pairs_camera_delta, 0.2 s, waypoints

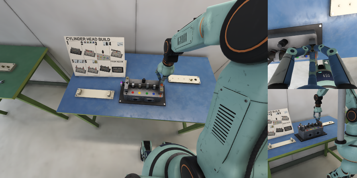R 180 -64 696, 0 50 87, 76 57 -33, 8, tips 0 -12 146, 11 6 146, -10 6 146. Base. Camera 736, 0 -49 -87

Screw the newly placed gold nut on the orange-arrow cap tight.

position x=+0 y=+0 z=+0 rotation rx=+0.0 ry=-0.3 rz=-0.5 grip=-8 thumb thumb_x=+0 thumb_y=+3 thumb_z=-1 index index_x=-4 index_y=-3 index_z=-2 middle middle_x=+4 middle_y=-2 middle_z=-2
